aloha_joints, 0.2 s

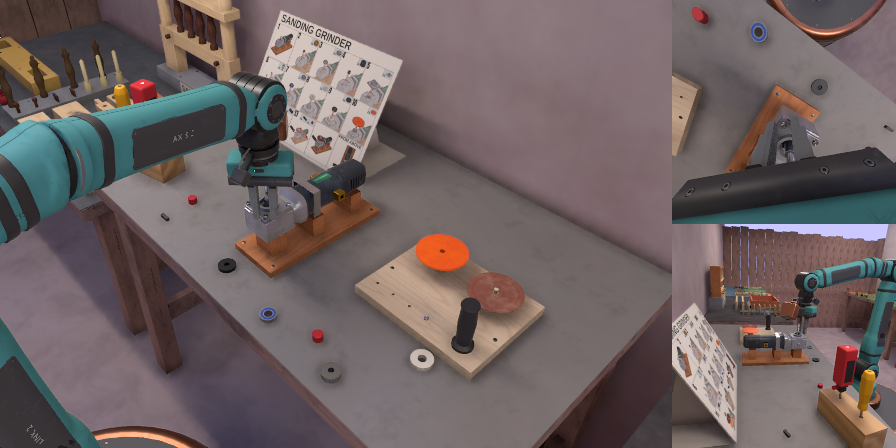R joints -46 -11 114 0 77 -30, 388 344 133, 0 0 -100, -97 24 0, 20. Base. Camera 341 -538 810, 16 76 -63, 98 -20 0
[-0.811, -0.195, 1.986, -0.002, 1.349, -0.517, 0.18, 0.000, 0.000, 0.000]

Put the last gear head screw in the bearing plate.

[-0.811, -0.199, 1.969, -0.001, 1.369, -0.517, 0.18, 0.000, 0.000, 0.000]
